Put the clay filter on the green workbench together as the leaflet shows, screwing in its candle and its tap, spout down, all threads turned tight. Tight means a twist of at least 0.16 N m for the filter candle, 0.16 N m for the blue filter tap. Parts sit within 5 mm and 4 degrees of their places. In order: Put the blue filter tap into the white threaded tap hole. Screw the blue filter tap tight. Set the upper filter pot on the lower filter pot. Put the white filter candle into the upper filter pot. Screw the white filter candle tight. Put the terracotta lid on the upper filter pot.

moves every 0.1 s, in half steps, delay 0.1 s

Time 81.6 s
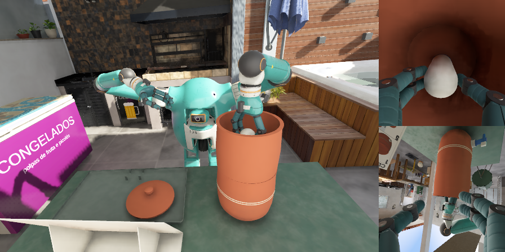C527 R469562425570542443556516581055t500463645i512535647m488535647e373555507 L540582385502600502530501405044t500530645i512470647m488470647e586547439

L500500502500608500500
L500500502500590502500
L502500502500564502500
L502500500500534500500
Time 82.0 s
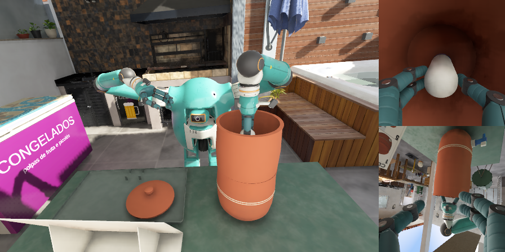C527 R469562425570542443556516581055t500463645i512535647m488535647e373555507 L540583386502600500459501409044t500530645i512470647m488470647e587548438

L502500500500512500500
hold
hold
L500500500500504500500t500494499i500505499m500505499
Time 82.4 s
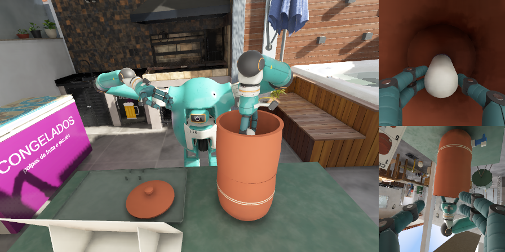C527 R469562425570542443556516581055t500463645i512535647m488535647e373555507 L540583386502600500450501413044t500531645i512470647m488470647e587548438

Lt500499500i500500501m500501500
L502500500500482498500t500502500i500498500m500498500e496492502
L502500500502452498500t500503500i500497500m500497500
L500500500500420500500t500503500i500496500m500496500
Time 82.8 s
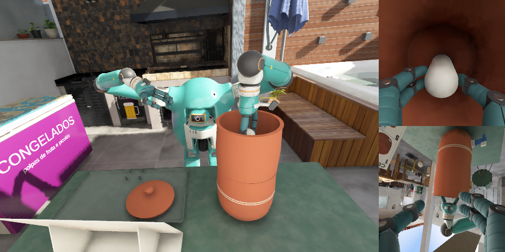C527 R469562425570542443556516581055t500463645i512535647m488535647e373554507 L540583386503600500458501409047t500533645i512469647m488469647e586547439

L500500498500396500500i500497500e496492502
L502498498500386498500
L502500500502384498500t500501500e494488504
L500500502500384498500
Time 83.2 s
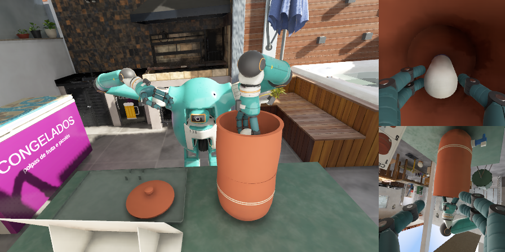C527 R469562425570542443556516581055t500463645i512535647m488535647e373555507 L541583385503600502533501405052t500535646i512465647m488466647e585546439

L502500500500384498500t500501500
L502498500500386500500e498488504
L502500500500384500500
L500500502500384498500
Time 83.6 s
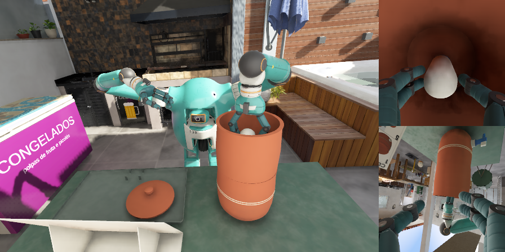C527 R469562425570542443556516581055t500463645i512535647m488535647e373555507 L541582386501600504593500464053t500536645i512465647m488465647e585543440

L500502502502386498500e502492506
L500500502500384498500
L500498502500384498500e504486510
L500500502500384500500
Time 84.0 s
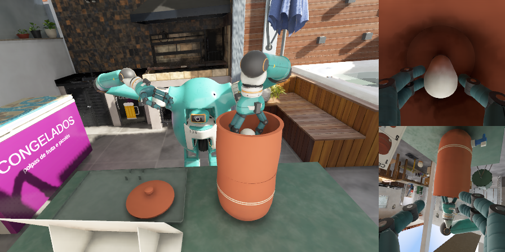C527 R469562425570542443556516581055t500463645i512535647m488535647e373555507 L541583386500600504588498547053t500536645i512465647m488465647e586541442

L500498500500384500500e502482510
L500502500500384498500
L498500502500386498500
L498498502500384500500e502482512
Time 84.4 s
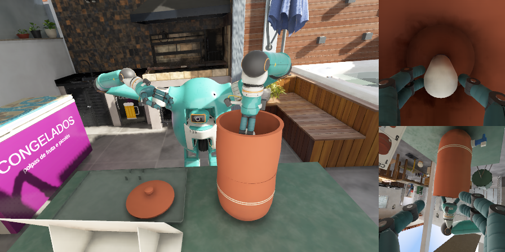C527 R469562425570542443556516581055t500463645i512535647m488535647e373555507 L541583386499600503521498598053t500536645i512465647m488465647e587538444

L500498502500384500500
L498500500500384498500
L498502500502384498500e492484508
L498500498500384498500
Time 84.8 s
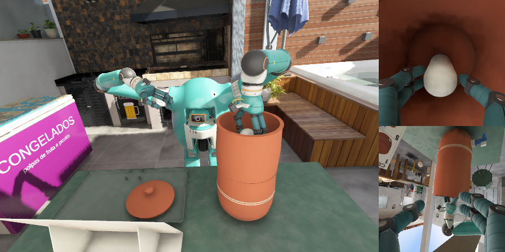C527 R469562425570542443556516581055t500463645i512535647m488535647e373555507 L540583386499600501439499580053t500536645i512465647m488465647e586535446

L498498500500388498500t500496500i500505500m500504500
L498498500500410500500t500495500m500505500e492484508
L500500500500434500500t500495500i500506500m500505500
L500500500500464500500t500495500i500500499m500505500
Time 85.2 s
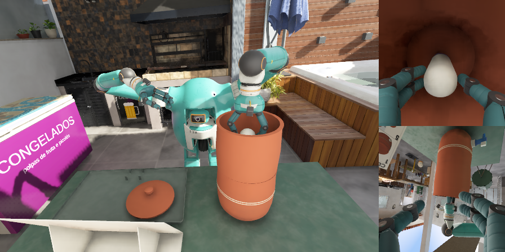C527 R469562425570542443556516581055t500463645i512535647m488535647e373554507 L540582386500600500402500518047t500533646i512468647m488468647e584531448

L500502500500492500500t500497499i500503499m500502499
L500502500500522500500t500493499i500506499m500505499
L500502500500548500500t500489497i500511498m500509498
L502500500500578500500t500488497m500510498e508510496
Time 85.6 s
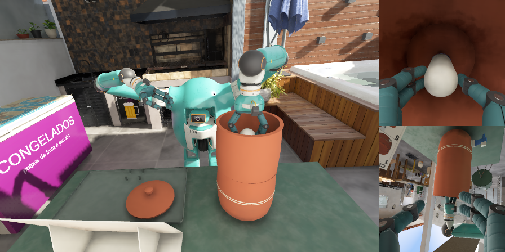C527 R469562425570542443556516581055t500463645i512535647m488535647e373555507 L540582386500600500402500520045t500531645i512469647m488469647e584533447

L502500500500602502500t500488497i500511498m500510498
L502500500500612502500e508514492
L502500500500612502500
L500500500498612502500
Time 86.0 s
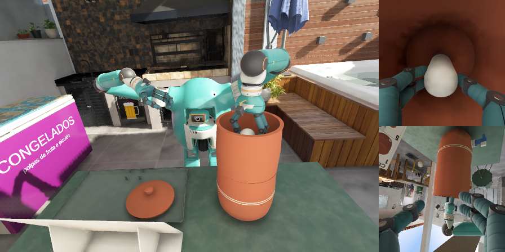C527 R469562425570542443556516581055t500463645i512535647m488535647e373555507 L541583386498600501441498581044t500531645i512469647m488470646e586536445

L500500500500614502500e502516490
L500500500500614502500
L500502500500614502500
L500502500500612502500e498514490
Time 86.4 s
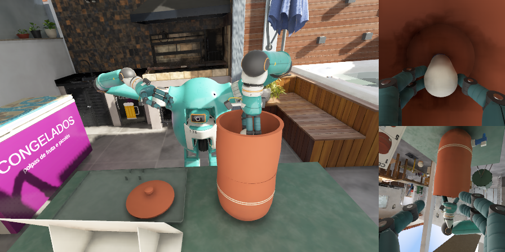C527 R469562425570542443556516581055t500463645i512535647m488535647e373555507 L541583386498600502522498598044t500531645i512469647m488470646e587540443

L500500500500614500500
L500500500500614500500
L500500500500612502500e494508492
L500500500500612502500
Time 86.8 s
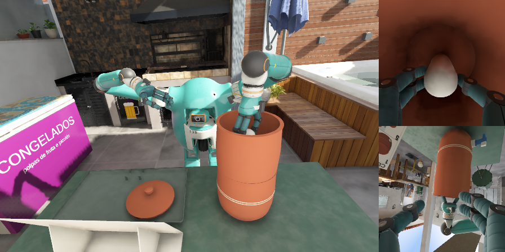C527 R469562425570542443556516581055t500463645i512535647m488535647e373555507 L541583386500600504588498548044t500531645i512469647m488470646e586542441

L498500500500614500500
L498500502500614500500
L500500502500612502500e500506496
L500502502500614502500
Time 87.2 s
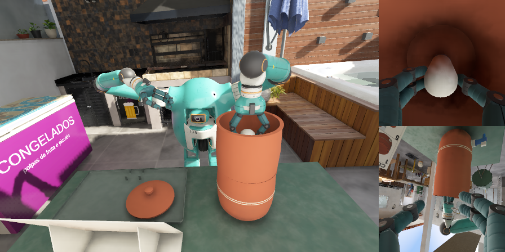C527 R469562425570542443556516581055t500463645i512535647m488535647e373555507 L541583385502600504594500466044t500531645i512469647m488470646e585544440

L500500502500614502500
L500500502500614502500e504508498
L500500502500610502500
L500500502500590500500
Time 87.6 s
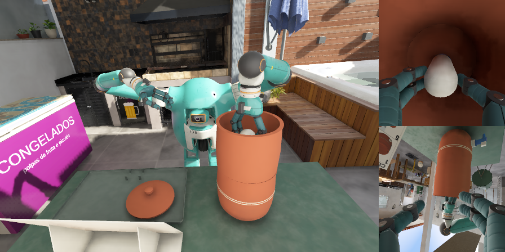C527 R469562425570542443556516581055t500463645i512535647m488535647e373555507 L540583385502600502537501407044t500531645i512469647m488470646e586546439

L502502502500564500500
L502502502500536500500
hold
hold
